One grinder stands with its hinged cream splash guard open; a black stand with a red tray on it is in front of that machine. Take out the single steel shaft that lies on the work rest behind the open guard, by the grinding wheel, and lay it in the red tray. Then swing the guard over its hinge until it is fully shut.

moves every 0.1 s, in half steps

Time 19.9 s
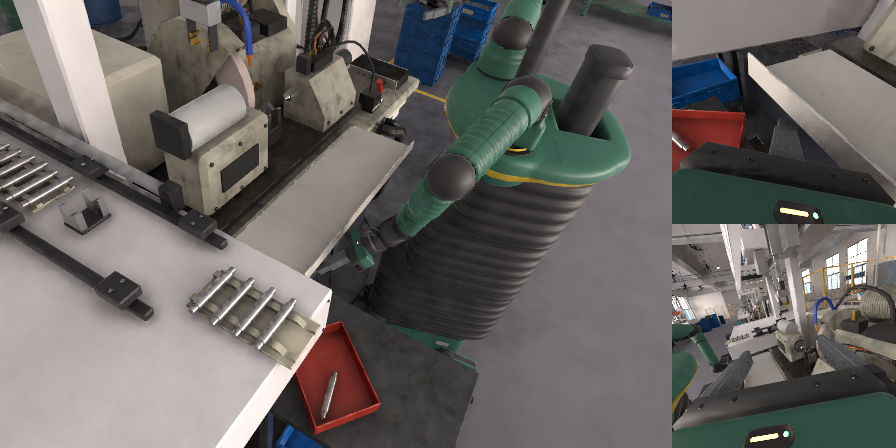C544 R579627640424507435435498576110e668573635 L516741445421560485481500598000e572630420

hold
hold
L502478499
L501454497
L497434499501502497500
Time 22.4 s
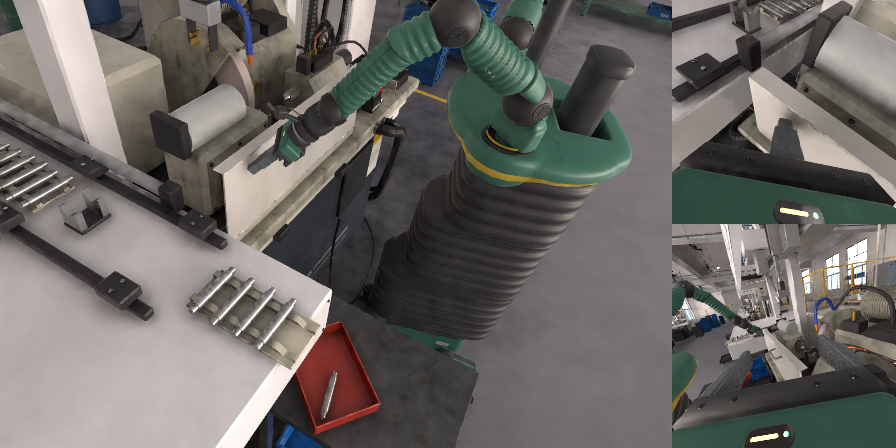C544 R580626640424507435435498576110e668573635 L467679472431573501502500600000e562570457

hold
L486498502501500502500
hold
hold
hold
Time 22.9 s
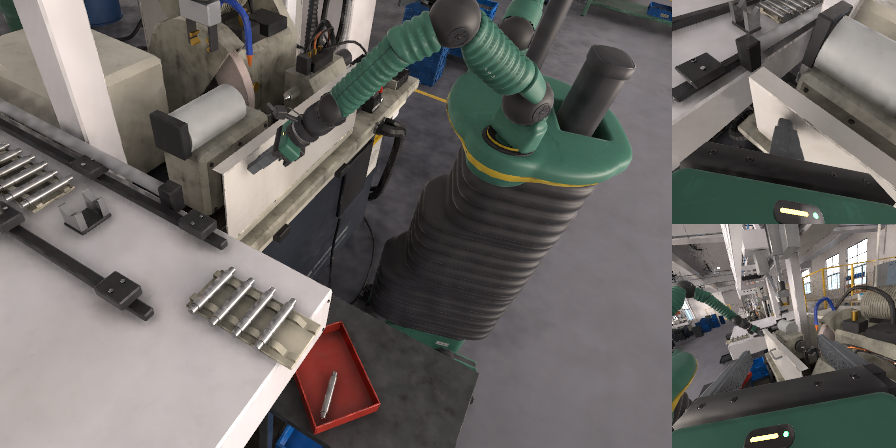C544 R580626640424507435435498576110e668573635 L467679472431573501502500600000e561570458

L512494492
L538488483501500502540
L574478475501500502540
L593462478501500502540e560450468
L591454483501500502540
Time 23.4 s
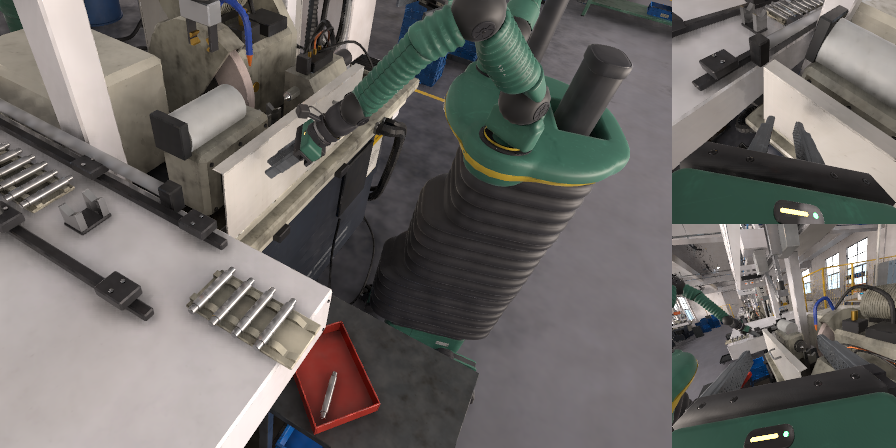C544 R579627640424507435435498576110e668573635 L481674469430572501502500600040e570563450

L573460491500500500540
L541478495501500497540
L512494497501500497540
L499500498500500500533
L499500498500500500500
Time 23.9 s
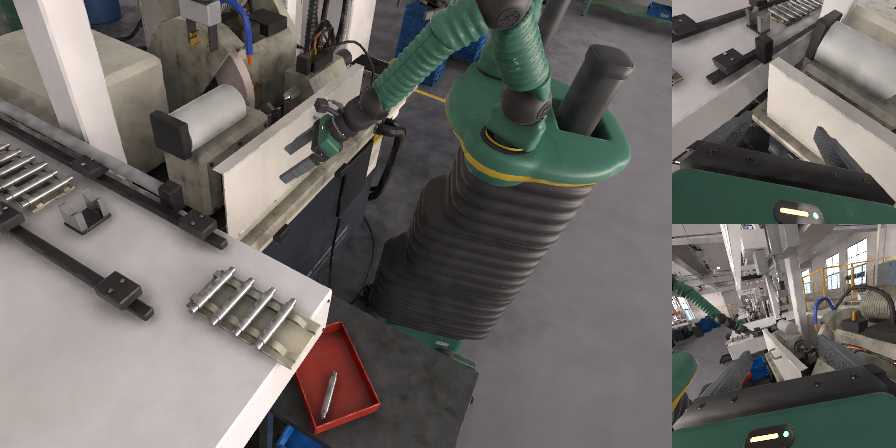C544 R579627640424507435435498576110e668573635 L488670468430572501502500600105e578557450

hold
hold
hold
hold
hold
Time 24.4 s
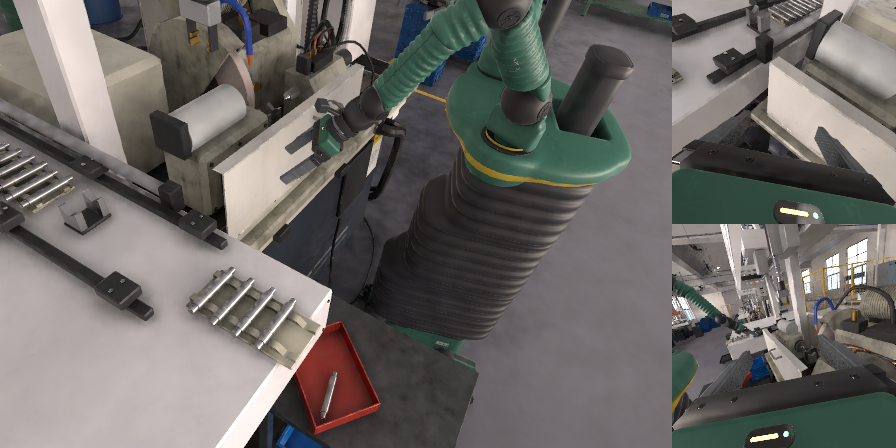C544 R579627640424507435435498576110e668573635 L488670468430572501502500600109e578557450

hold
hold
hold
hold
hold
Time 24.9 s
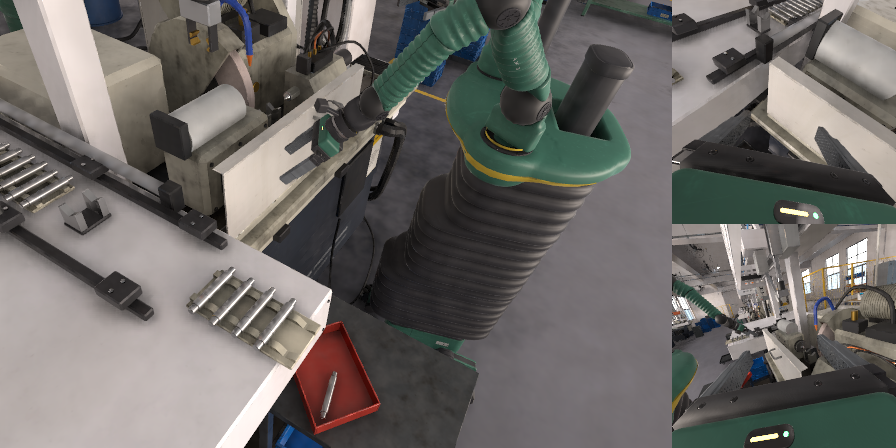C544 R579627640424507435435498576110e668573635 L488670468430572501502500600109e578557450

hold
hold
hold
hold
hold
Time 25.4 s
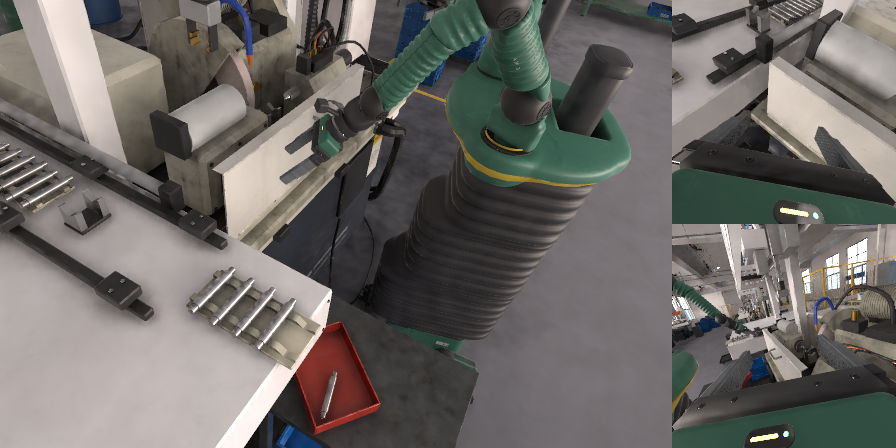C544 R579627640424507435435498576110e668573635 L488670468430572501502500600109e578557450

done
